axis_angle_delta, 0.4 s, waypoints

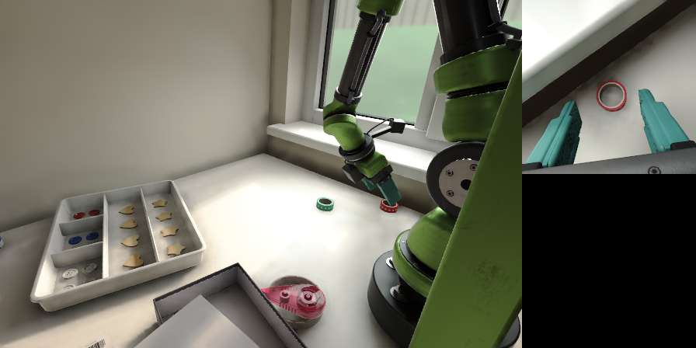R 179 -216 791, -30 -55 -78, -88 47 0, 62. Camera -28 367 1075, 66 -63 -41, -68 -73 2

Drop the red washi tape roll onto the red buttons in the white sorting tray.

position: -1.3 -2.0 -2.7; rotation: -0.97 0.05 0.24 0.3
